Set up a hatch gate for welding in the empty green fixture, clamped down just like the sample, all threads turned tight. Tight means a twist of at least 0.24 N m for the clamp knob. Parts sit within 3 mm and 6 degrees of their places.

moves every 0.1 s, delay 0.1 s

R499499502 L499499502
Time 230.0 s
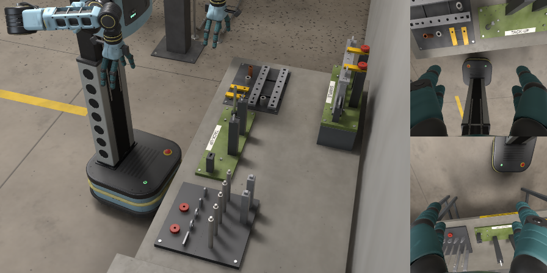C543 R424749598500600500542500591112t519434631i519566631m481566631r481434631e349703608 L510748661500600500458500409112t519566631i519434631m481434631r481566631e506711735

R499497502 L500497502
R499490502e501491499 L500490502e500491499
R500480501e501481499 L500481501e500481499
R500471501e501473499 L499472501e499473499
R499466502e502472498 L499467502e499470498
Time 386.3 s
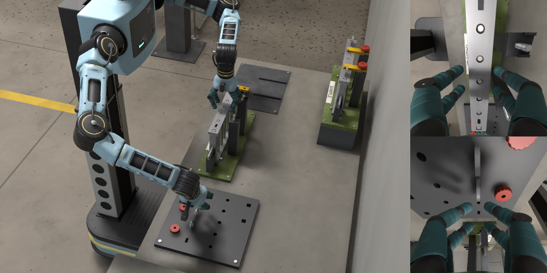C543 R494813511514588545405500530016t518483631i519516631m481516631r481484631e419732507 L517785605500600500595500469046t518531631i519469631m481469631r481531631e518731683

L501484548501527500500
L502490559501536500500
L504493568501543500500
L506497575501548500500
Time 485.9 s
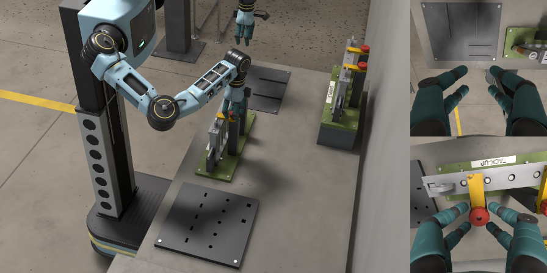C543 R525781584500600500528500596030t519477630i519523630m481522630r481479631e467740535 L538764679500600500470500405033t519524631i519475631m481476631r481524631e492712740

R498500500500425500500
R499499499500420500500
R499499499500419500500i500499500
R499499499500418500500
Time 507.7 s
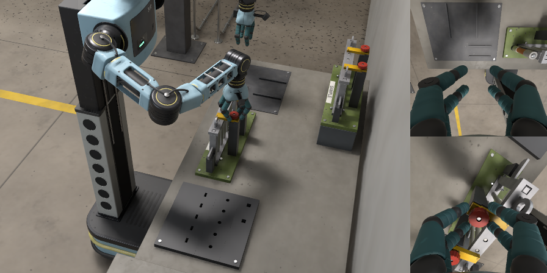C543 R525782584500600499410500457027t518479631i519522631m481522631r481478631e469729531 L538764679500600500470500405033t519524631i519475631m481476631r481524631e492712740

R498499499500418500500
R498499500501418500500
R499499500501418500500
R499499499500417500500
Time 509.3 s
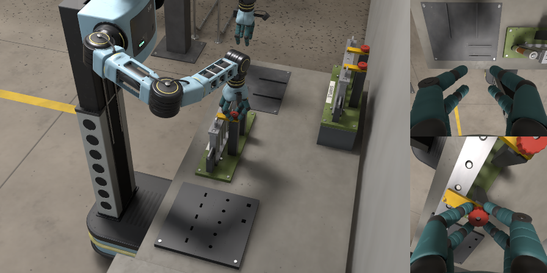C543 R525781584500600500597500525014t518485631i519515630m481515631r481486631e470721530 L538764679500600500470500405033t519524631i519475631m481476631r481524631e492712740

R498500499t500507498i500493497m500492497r500508497
R499499499500505500500t500508497i500492497m500490496r500509497
R499499499500527500500t500509497i500489496m500487495r500510496
R499499499500551500500t500509496i500489495m500486494r500511495
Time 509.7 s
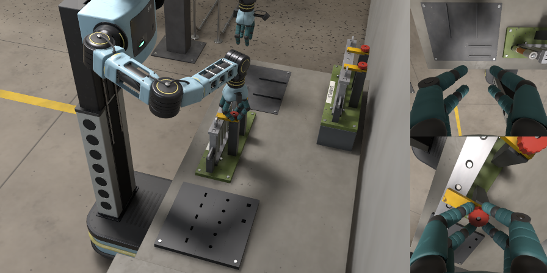C543 R525782584500600500598500518009t519487630i519512629m481513630r481489629e470721530 L538764679500600500470500405033t519524631i519475631m481476631r481524631e492712740

R499499499500569500500m500487495r500510496
R499499499500578500500t500510496i500489495m500487494r500511495
R499499499500581500500i500488495m500486494r500512495
R499499499500582499500t499512495i500486493m500484492r500514493
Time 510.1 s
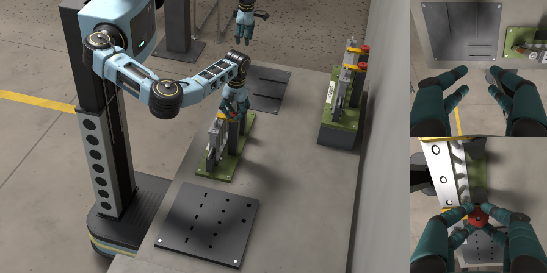C543 R525782584500600500583500444008t519487630i519511629m481512630r481489629e470723530 L538764679500600500470500405033t519524631i519475631m481476631r481524631e492712740

R499499499500582499500i500487494m500484493
R499499499500582499500t499511495m500485493r500514494
R499499499500582499500r500513494e498512502
R499499499500582500500t500515493i500482491m500480490r500518491
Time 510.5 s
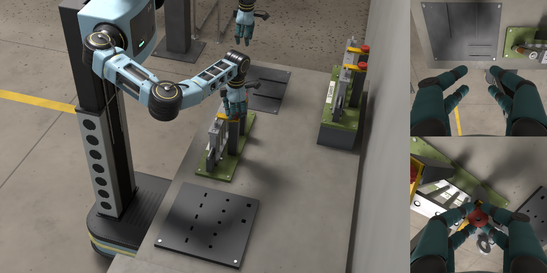C543 R525782584500600500509500400007t519487630i519511629m481511629r481490629e470725530 L538764679500600500470500405033t519524631i519475631m481476631r481524631e492712740

R499499499500582500500t499524486i500470480m500467478r500531479
R499499499500582500500t499527484i500466475m500463473r500535474
R499499499500582500500t499525485i500465473m500464472r500536472
R499498499500582499500t499523486
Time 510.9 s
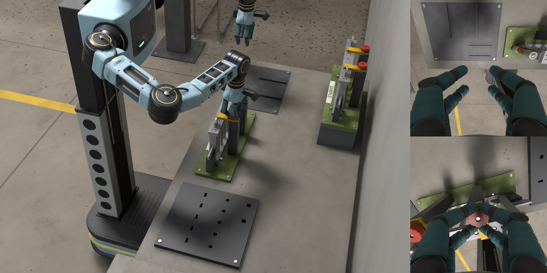C543 R525782584500600500428500430000t520494627i519508628m481507628r481492628e469729531 L538764679500600500470500405033t519524631i519475631m481476631r481524631e492712740

R500498499499582500500
R500498499499582500500m500466473r500536472
R500498499499579500500
R499498498500577499500
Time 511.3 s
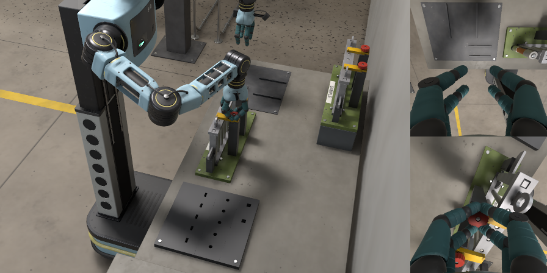C543 R525782584499600500401499511000t521496626i519508628m481506628r481492628e469732532 L538764680500600500470500405033t519524631i519475631m481476631r481524631e492712740

R499498498500574499500
R499498498500569500500
R499498498500549500500
R499498498500529500500
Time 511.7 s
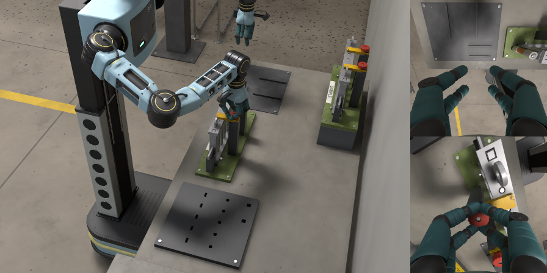C543 R525782584500600500433500574000t521496626i519507628m481507628r481494628e468735533 L538764679500600500470500405033t519524631i519475631m481476631r481524631e492712740

hold
hold
hold
hold
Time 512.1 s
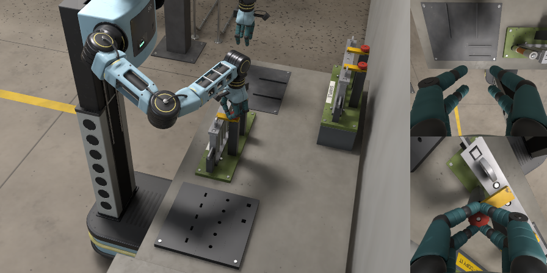C543 R525782584500600500441500581000t521496626i519507628m481507628r481494628e468735533 L538764679500600500470500405033t519524631i519475631m481476631r481524631e492712740

Rt498519488i500466475m500466473r500533474
R499497498499501500500t499511494i500477485m500476484r500523485
Rt499494502i500498499m500498498r500501499
Rt499483504i500513503m500514503r500485503
Rt499482504i500516503m500516503r500483503
Rt499482503i500517503m500516503r500481503
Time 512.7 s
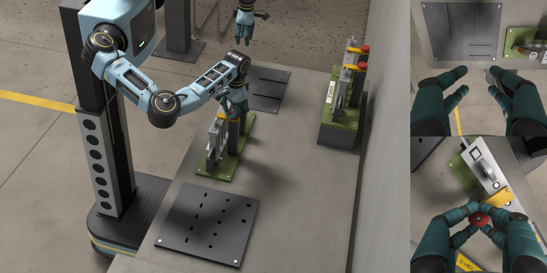C543 R525782584500600500441500581008t520486629i519510629m481512629r481490629e468735533 L538764680500600500470500405033t519524631i519475631m481476631r481524631e492712740

Rt498493501i500517502m500515502r500485502
R497499502t499500500i500513501m500512501r500496500
Ri500502500m500502500r500502500
Ri500496500m500497500
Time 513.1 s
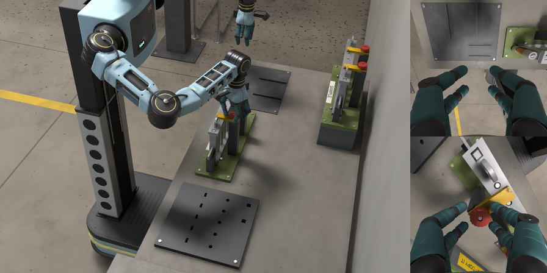C543 R525781584500600500442500581035t519476631i519528631m481527631r481475631e468735533 L538764679500600500470500405033t519524631i519475631m481476631r481524631e492712740

Rm500495500
Ri500496500m500496500
hold
hold
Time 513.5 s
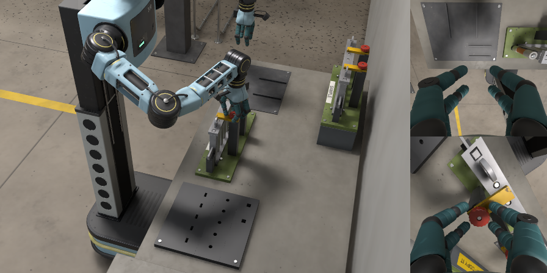C543 R525782584500600500442500581029t519478631i519523631m481523631r481478631e468735533 L538764679500600500470500405033t519524631i519475631m481476631r481524631e492712740

R498497499
R495489498
R492477495
R485463491e497481486
R479454486e494468478
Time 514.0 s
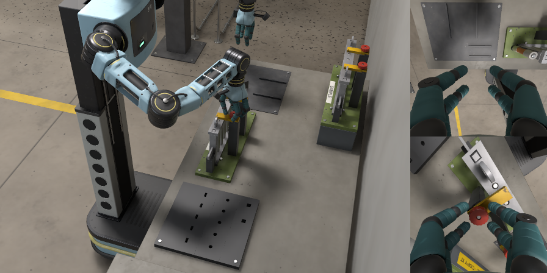C543 R524778583500600500442500581029t519478631i519522631m481522631r481478631e467732531 L538764679500600500470500405033t519524631i519475631m481476631r481524631e492712740

R472456482e488465472
R468462479e482470471
R465469478e478472471
R465474478e475478473
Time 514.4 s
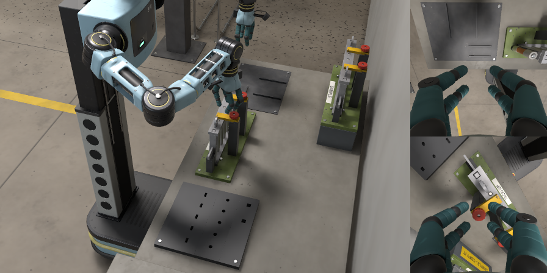C543 R516764578501600499442501581028t519478631i519522631m481522631r481478631e463723522 L538764679500600500470500405033t519524631i519475631m481476631r481524631e492712740

R467482479e475485477
R471488481e476492481
R477494485e481495486
R483498490
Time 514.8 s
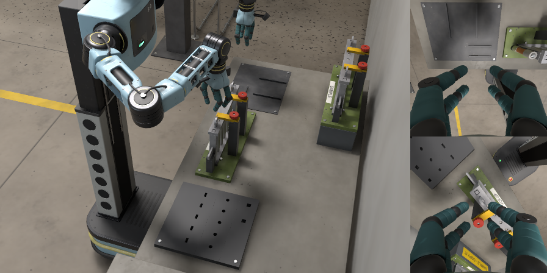C543 R506759571501600500442501581028t519478631i519522631m481522631r481478631e455719515 L538764679500600500470500405033t519524631i519475631m481476631r481524631e492712740

hold
hold
hold
hold
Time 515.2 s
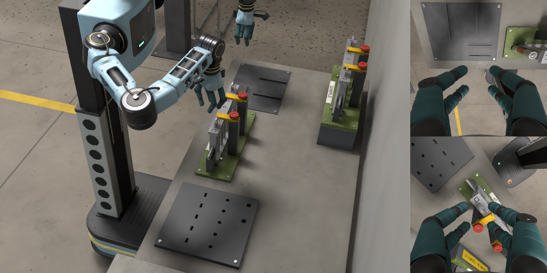C543 R503759569500600500442500581028t519478631i519522631m481522631r481478631e453718514 L538764679500600500470500405033t519524631i519475631m481476631r481524631e492712740

hold
hold
hold
hold
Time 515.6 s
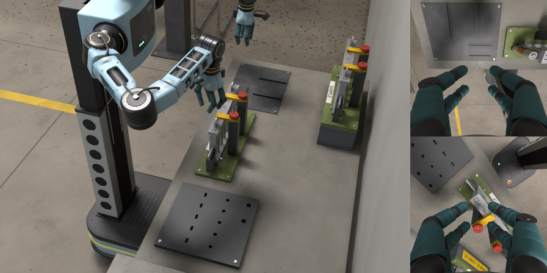C543 R503759569500600500442500581028t519478631i519522631m481522631r481478631e453718514 L538764679500600500470500405033t519524631i519475631m481476631r481524631e492712740

hold
hold
hold
hold
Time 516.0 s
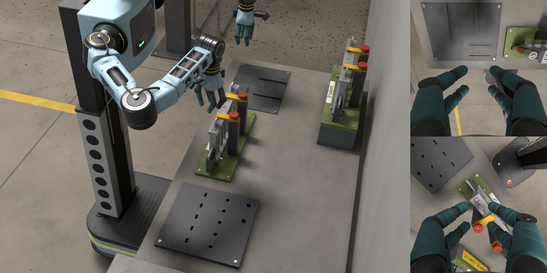C543 R503759569500600500442500581028t519478631i519522631m481522631r481478631e453718514 L538764679500600500470500405033t519524631i519475631m481476631r481524631e492712740

done
